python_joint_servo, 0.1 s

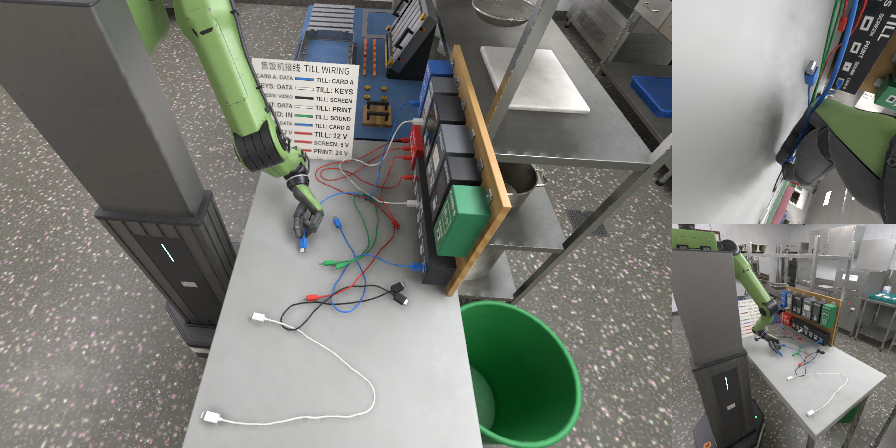R joints -39 23 87 -108 77, -96 -365 838, -87 27 -42, -21 -96 -19, 0, tips 5 41 121, 17 49 122, 7 44 70, -10 41 62. Torso joints 880. Base. Camera -649 -487 1628, 61 3 -79, 7 -100 2
arm.servo_j([-0.684, 0.397, 1.518, -1.880, 1.342])
arm.gripper.move(0.000)
arm.move_thumb(0.005, 0.041, 0.121)
arm.move_index(0.017, 0.049, 0.122)
arm.move_middle(0.007, 0.044, 0.070)
arm.move_ring(-0.010, 0.041, 0.062)
torso.move(0.880)
base.move(0.000, 0.000, 0.000)

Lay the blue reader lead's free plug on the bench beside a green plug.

arm.servo_j([-0.686, 0.396, 1.520, -1.877, 1.344])
arm.gripper.move(0.025)
arm.move_thumb(0.018, 0.019, 0.125)
arm.move_index(0.014, 0.077, 0.126)
arm.move_middle(0.007, 0.044, 0.072)
arm.move_ring(-0.010, 0.040, 0.066)
